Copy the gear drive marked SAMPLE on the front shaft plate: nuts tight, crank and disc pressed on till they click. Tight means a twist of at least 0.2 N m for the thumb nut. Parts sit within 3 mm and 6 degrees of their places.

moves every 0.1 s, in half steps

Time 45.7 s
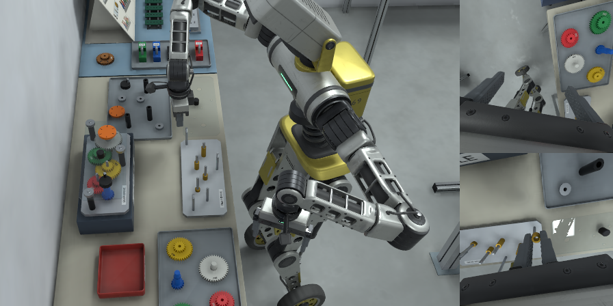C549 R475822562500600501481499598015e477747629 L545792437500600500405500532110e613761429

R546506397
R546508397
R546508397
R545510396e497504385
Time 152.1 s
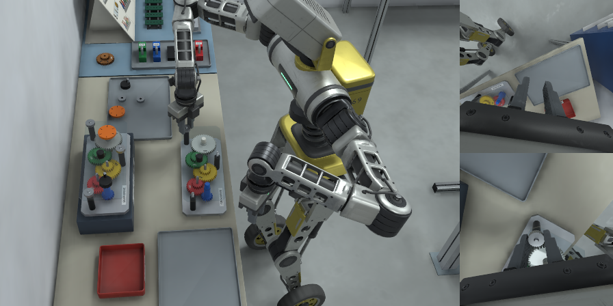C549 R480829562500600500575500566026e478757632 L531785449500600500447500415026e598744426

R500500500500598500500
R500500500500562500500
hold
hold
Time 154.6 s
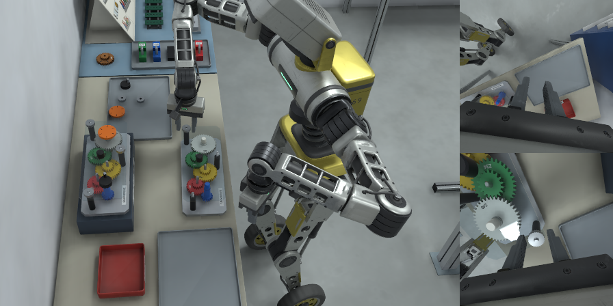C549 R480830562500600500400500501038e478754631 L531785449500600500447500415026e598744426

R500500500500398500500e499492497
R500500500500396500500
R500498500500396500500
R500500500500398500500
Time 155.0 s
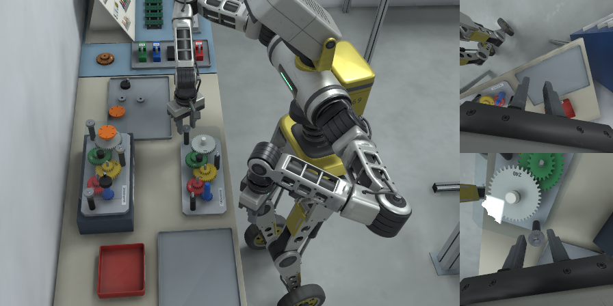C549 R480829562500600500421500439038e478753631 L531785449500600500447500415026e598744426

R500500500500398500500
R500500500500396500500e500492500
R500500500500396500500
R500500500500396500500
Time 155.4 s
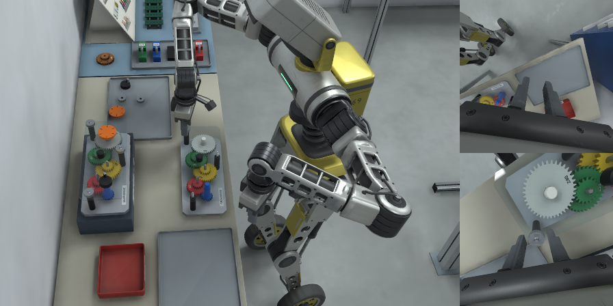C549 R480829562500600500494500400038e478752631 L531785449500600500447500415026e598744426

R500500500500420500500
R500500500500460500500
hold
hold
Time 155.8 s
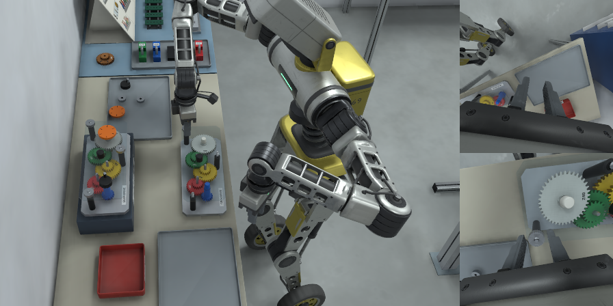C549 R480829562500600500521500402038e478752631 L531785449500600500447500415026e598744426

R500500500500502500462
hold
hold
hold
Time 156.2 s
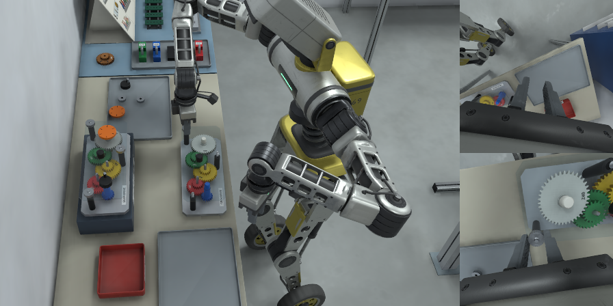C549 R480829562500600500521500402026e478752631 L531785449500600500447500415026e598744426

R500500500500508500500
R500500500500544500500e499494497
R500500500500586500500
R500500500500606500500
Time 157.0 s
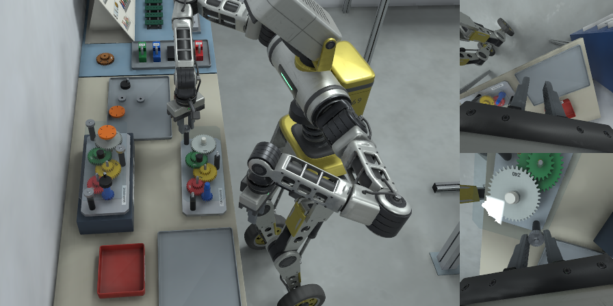C549 R480829562500600500414500448026e478753631 L531785449500600500447500415026e598744426

R500500500500610500500
R500500500500612500500e500502500
R500500500500612500500
R500500500500610500500
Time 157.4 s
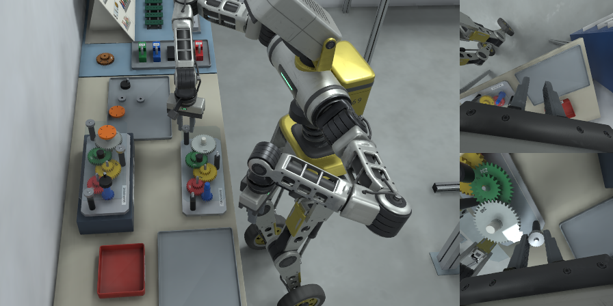C549 R480829562500600500404500527026e478754631 L531785449500600500447500415026e598744426

R500500500500610500500
R500500500500612500500e500500500
R500500500500612500500
R500500500500612500500
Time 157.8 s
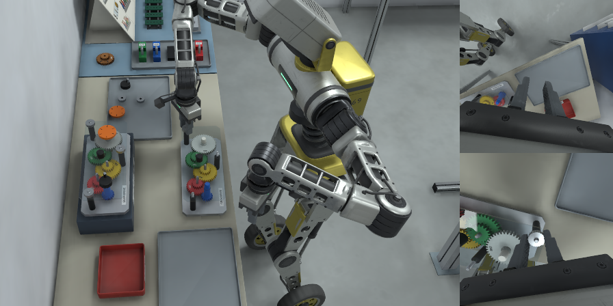C549 R480830562500600500454500589026e478755632 L531785449500600500447500415026e598744426

R500500500500610500500
R500500500500610500500e500502500
R500500500500604500500
R500500500500568500500
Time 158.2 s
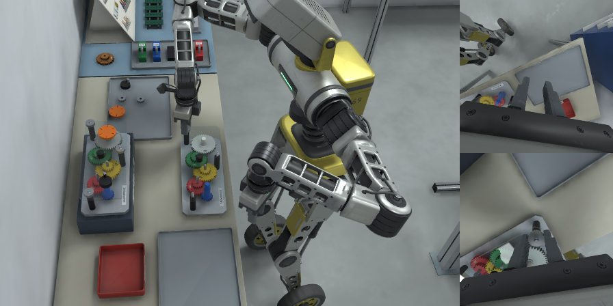C549 R480830562500600500521500598027e478756632 L531785449500600500447500415026e598744426

hold
hold
hold
R500500500500540500500
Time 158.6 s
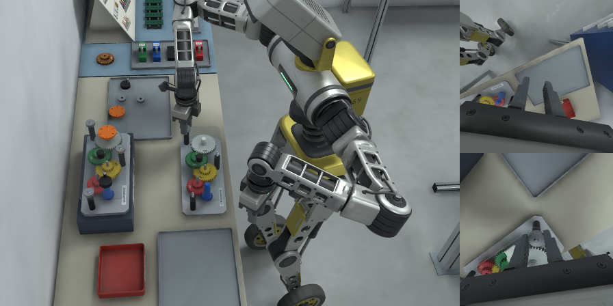C549 R480830562500600500535500594026e478757632 L531785449500600500447500415026e598744426

R500500500500580500500
R500500500500598500500e499504502
R500500500500592500500
R500500500500558500500
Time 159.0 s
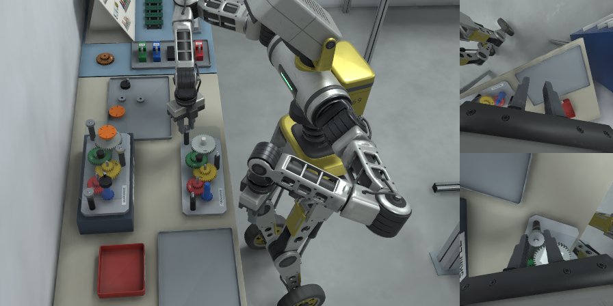C549 R480830562500600500584500555027e478758632 L531785449500600500447500415026e598744426

R499500502500524500500
hold
hold
R500500500500502500516
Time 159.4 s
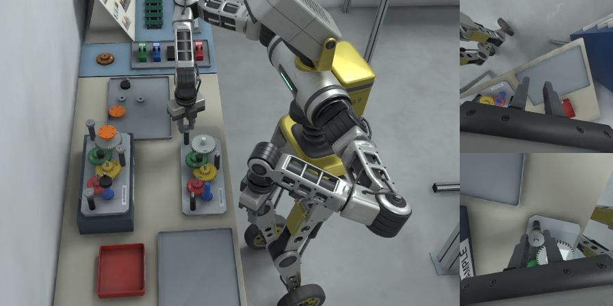C549 R480830562500600500586500551026e478758632 L531785449500600500447500415026e598744426

hold
hold
R500500500
R500498500
R499482502
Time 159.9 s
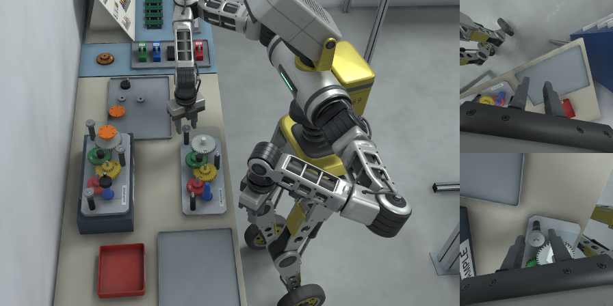C549 R480829562500600500587500550042e478758632 L531785449500600500447500415026e598744426

R496468507500496500500
R476472527500488500500
R456490550500480500500e524488544
R441510567500474500500
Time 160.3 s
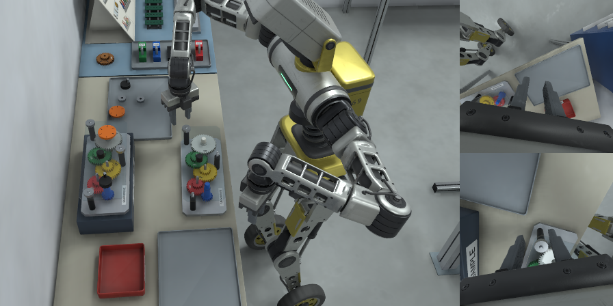C549 R474825570500600500581500559042e481755638 L531785449500600500447500415026e598744426

R433524576500468500500
R429532578500466500500
R431536579500468500500
R431536579500468500500e522504528
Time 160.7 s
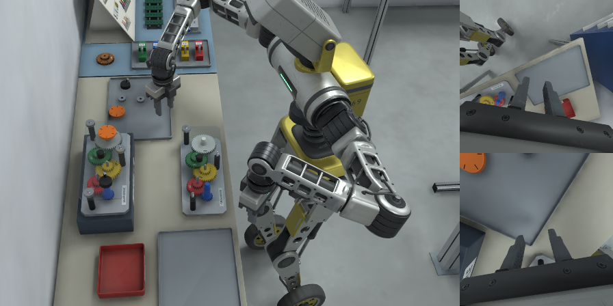C549 R461831584500600500567500574042e488758649 L531785449500600500447500415026e597745427

R431534579502466501500
R429534578502466501500
R432536578500468500500
R436530571499470502500
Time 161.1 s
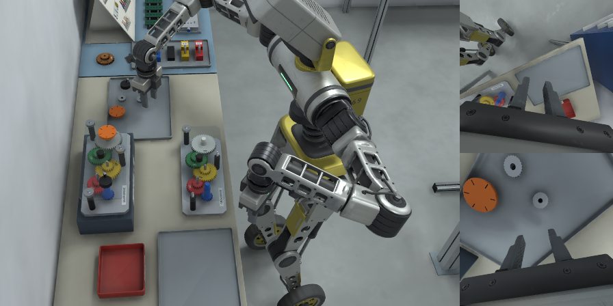C549 R446838601501600500547500588042e491759652 L531785449500600500447500415026e598744426

R444526562501474503500
R460518545502480501500
R472512530500486500500
R486506515
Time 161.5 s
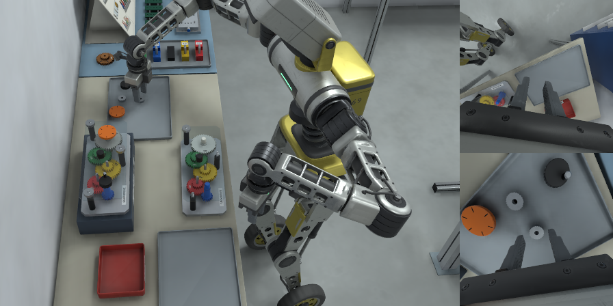C549 R437843612501600500533500595042e491761652 L531785449500600500447500415026e598744426

hold
hold
hold
R501510498
R501522498
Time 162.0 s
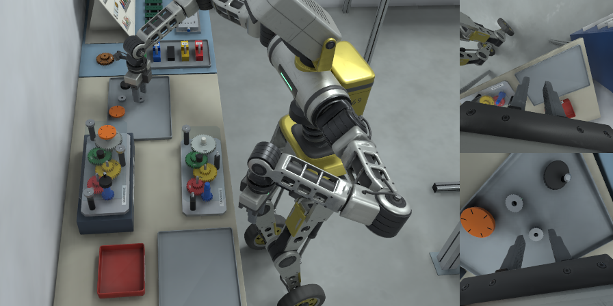C549 R437843612500600500533500595042e490761652 L531785449500600500447500415026e598744426

R501524498
R501518498
R500510500
hold
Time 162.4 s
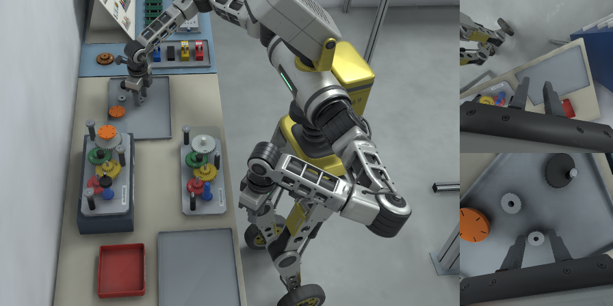C549 R437848612500600500533500595042e490763651 L531785449500600500447500415026e598744426

hold
hold
R500498500500498500460
R500500500500498500460
R500500500500500500465
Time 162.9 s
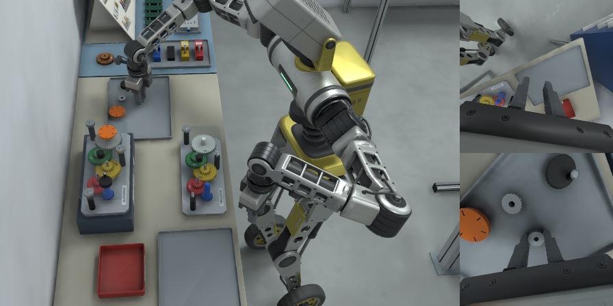C549 R437848612500600500532500595026e490763651 L531785449500600500447500415026e598744426

hold
R502492497
R503476492500498500500
R510460476500492500500
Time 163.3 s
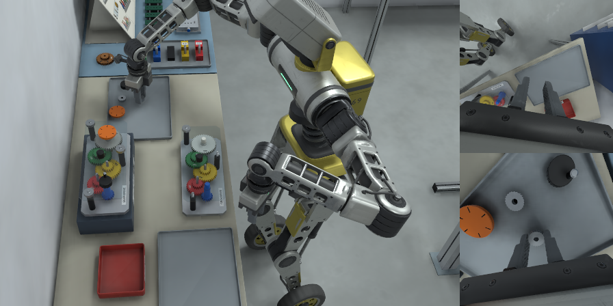C549 R437844611500600500531500595026e490762651 L531785449500600500447500415026e598744426

R524456451500482500500
R534460427500474500500e489482488
R540470410500468500500e478484474
R546476401500466500500
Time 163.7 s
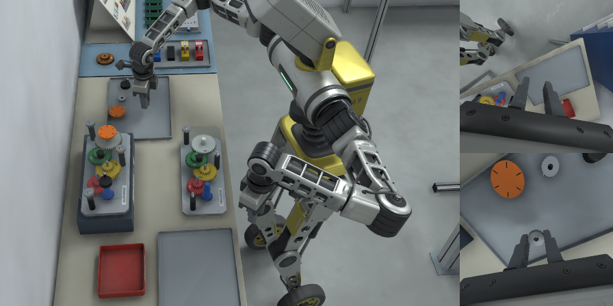C549 R445837595500600500511500599026e488759649 L531785449500600500447500415026e598744426

R547480399500466500500
R547480399500466500500
R547480399500466500500
R546480401498466499500
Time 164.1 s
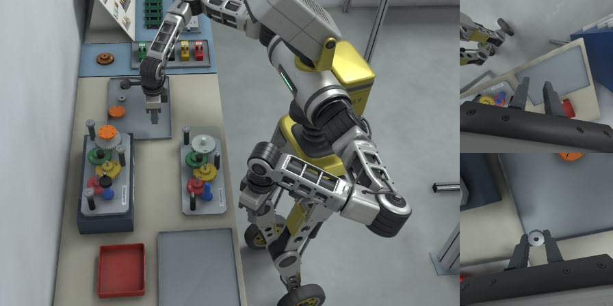C549 R453833576499600501489499599026e481758639 L531785449500600500447500415026e598744426

R546480401498464499500e468488430 Le500500500
R547480399500464500500
R545478398500466500500
R546480401500466500500
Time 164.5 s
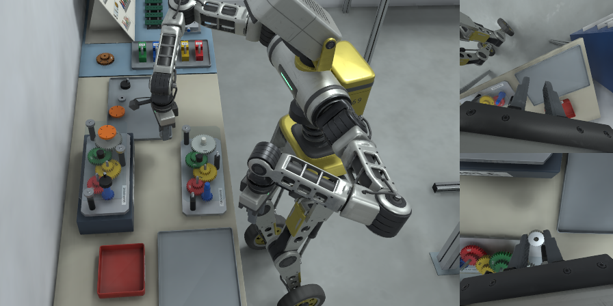C549 R463828554500600500464500593026e475756623 L531785449500600500447500415026e598744426

R546480401498466499500
R547482399498466499500
R547482399500466500500
R547484399500464500500e501490401
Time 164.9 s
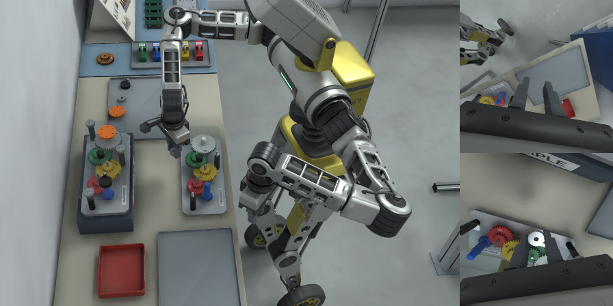C549 R474824530500600500438500579026e472755603 L531785449500600500447500415026e598744426

R544484400500464500500
R544486400500466500500
R547486399498466499500
R544488405497466501500
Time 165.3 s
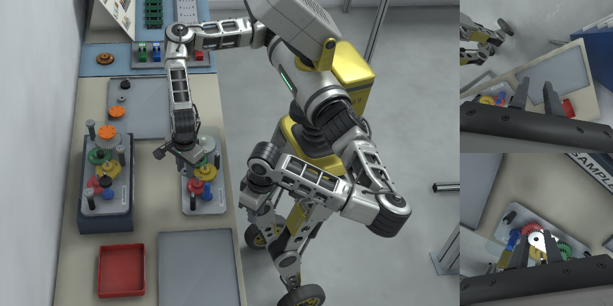C549 R484821508500600500420500560026e475755581 L531785449500600500447500415026e598744426

R540492414499470502500
R532504435500478500500
R517516461498488499500
R505518484497494501500
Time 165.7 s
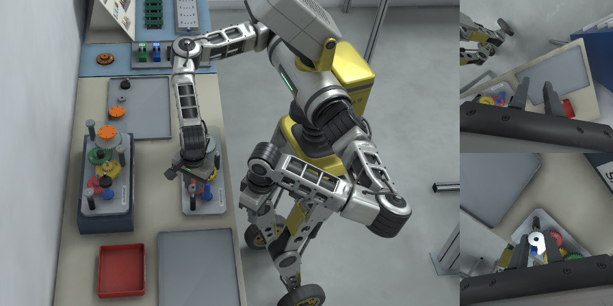C549 R489823496500600500413500548026e480756567 L531785449500600500447500415026e598744426

R501510498
R499502502500500500500
R499500502
R500500500
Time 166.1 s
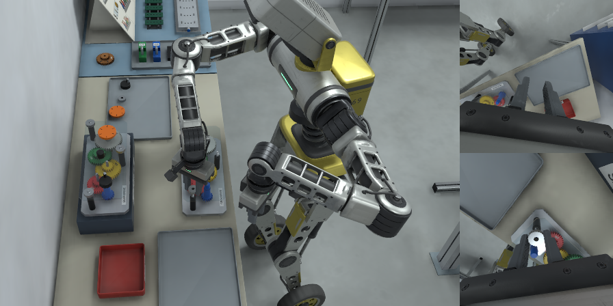C549 R489823496500600500412500548026e480757567 L531785449500600500447500415026e598744426

R500504500
R499510502
R499514502
R499516502
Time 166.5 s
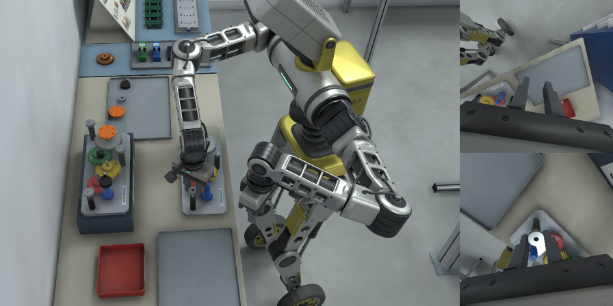C549 R489825497500600500412500548026e480758567 L531785449500600500447500415026e598744426

R500518500
R500520500
R500514500
hold
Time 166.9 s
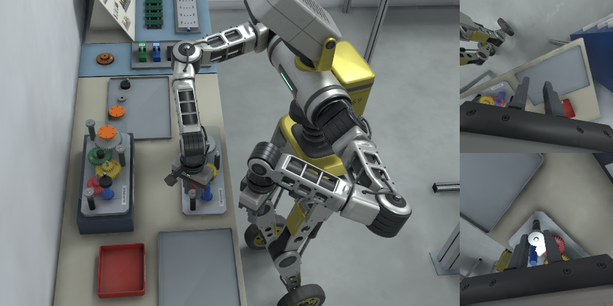C549 R489828497500600500412500548026e481760567 L531785449500600500447500415026e598744426

R502504501
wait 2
R500504500
R500504500500506500500
R500504500500540500500
R500504500500578500500
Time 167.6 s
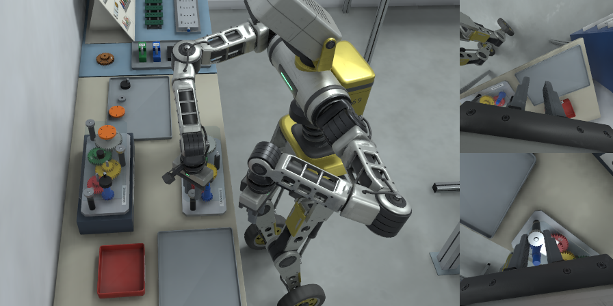C549 R489828497500600500423500564026e481760567 L531785449500600500447500415026e598744426

R500504500500598500500
R500504500500600500500
R500504500500600500500
R500504500500602500500
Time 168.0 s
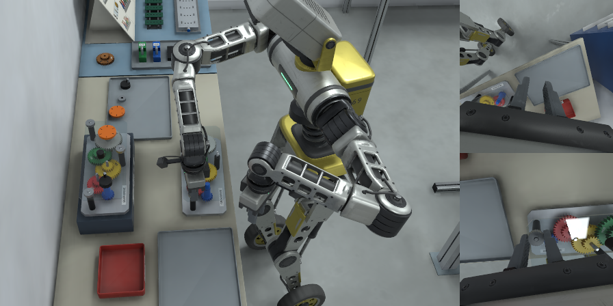C549 R489828496500600500476500597026e481760567 L531785449500600500447500415026e598744426

R500504500500602500500
R499504502500602500500
R499504502500600500500
R499502502500600500500
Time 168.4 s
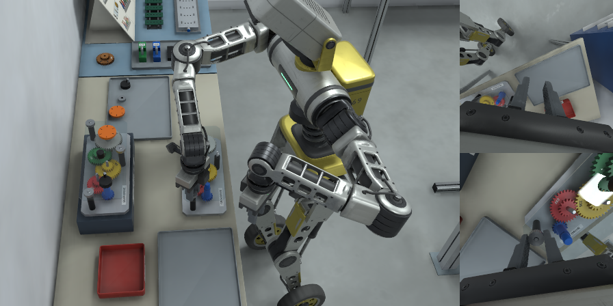C549 R489829496500600500555500583026e481760567 L531785449500600500447500415026e598744426

R499502502500602500500e500492500
R499502502500596500500
R499502502500560500500
R499502502500522500500
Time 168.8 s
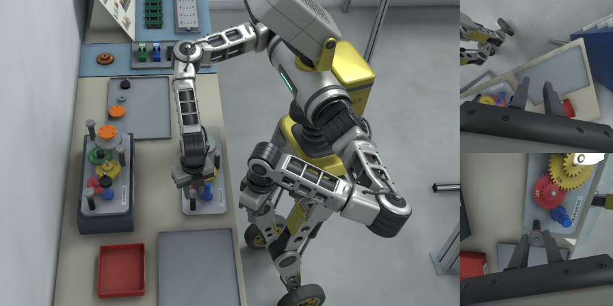C549 R489829496500600500590500544026e481758566 L531785449500600500447500415026e598744426

hold
hold
R499502502500500500512
hold
hold
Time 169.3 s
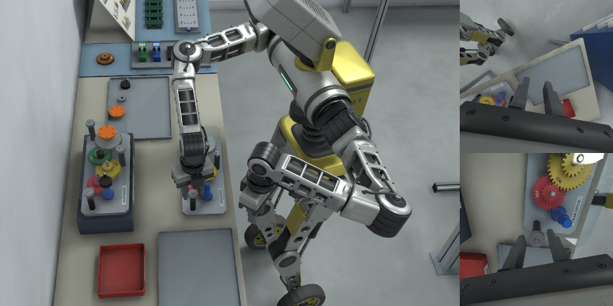C549 R489829497500600500591500542038e481759567 L531785449500600500447500415026e598744426

hold
R500500500500476500500
R500500500500432500500
R500500500500400500500
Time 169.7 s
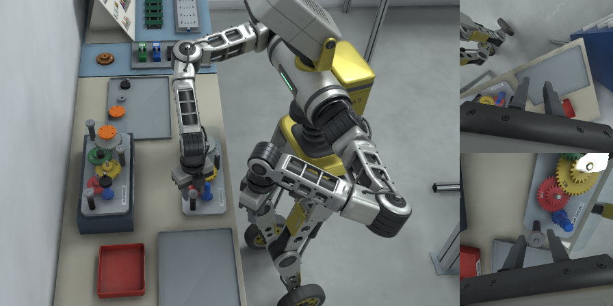C549 R489829497500600500579500561038e481759567 L531785449500600500447500415026e598744426

R500500500500390500500
R500500500500388500500
R500500500500388500500
R501500498500388500500
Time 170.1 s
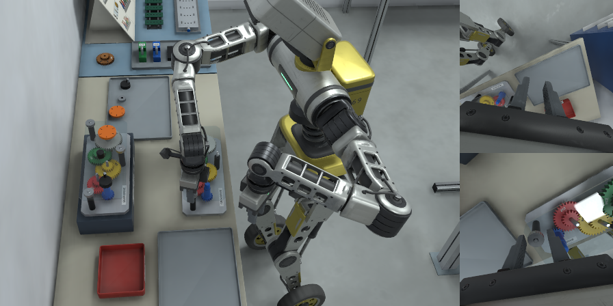C549 R489829497500600500509500600038e481759567 L531785449500600500447500415026e598744426

R501500498500388500500
R500500500500388500500
R500500500500388500500
R500500500500388500500
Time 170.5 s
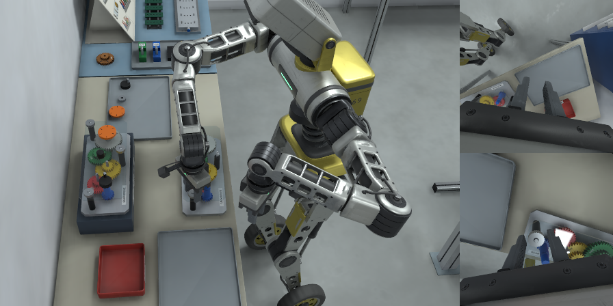C549 R489829496500600500433500574038e481760567 L531785449500600500447500415026e598744426

R500500500500388500500
R500500500500388500500
R500500500500388500500
R500500500500388500500
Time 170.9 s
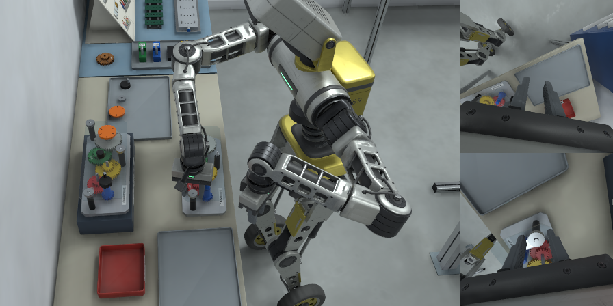C549 R489829496500600500400500501038e481760567 L531785449500600500447500415026e598744426

R500500500500388500500
R500500500500388500500
R500500500500388500500
R500500500500388500500
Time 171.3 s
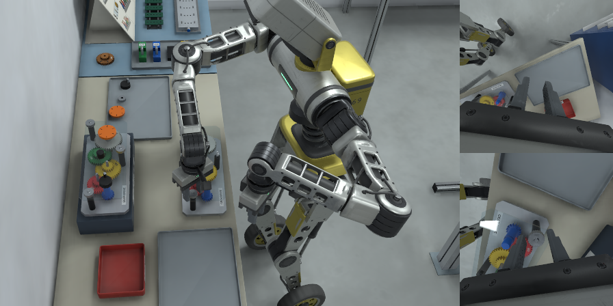C549 R489829496500600500432500427038e481761567 L531785449500600500447500415026e598744426

R500500500500388500500
R500500500501388498500
R500500500501388498500
R500500500500412500500
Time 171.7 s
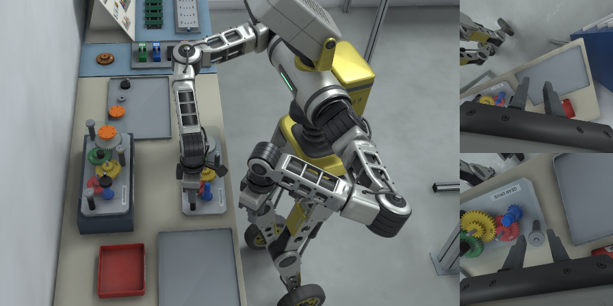C549 R489829496500600500497500400038e481761567 L531785449500600500447500415026e598744426

R500500500500456500500
hold
R500500500500500500500
hold
R500500500500500500462
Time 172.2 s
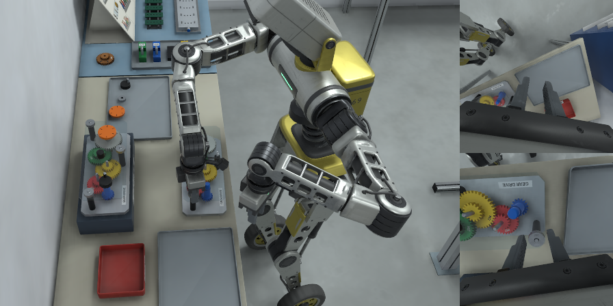C549 R489829497500600500527500404038e481761567 L531785449500600500447500415026e598744426

hold
hold
hold
R500500500500526500500
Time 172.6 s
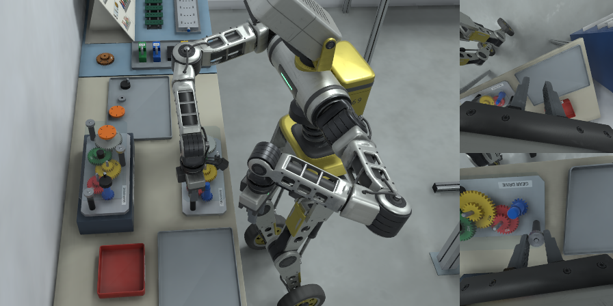C549 R489829496500600500527500404026e481761567 L531785449500600500447500415026e598744426

R500500500500570500500
R500500500500600500500
R500500500500610500500
R500500500500612500500
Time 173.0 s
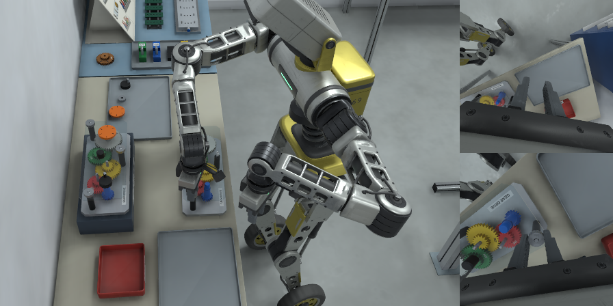C549 R489829496500600500464500407026e481761567 L531785449500600500447500415026e598744426

R500500500500612500500
R500500500500612500500
R500500500500612500500
R500500500500612500500e500490500
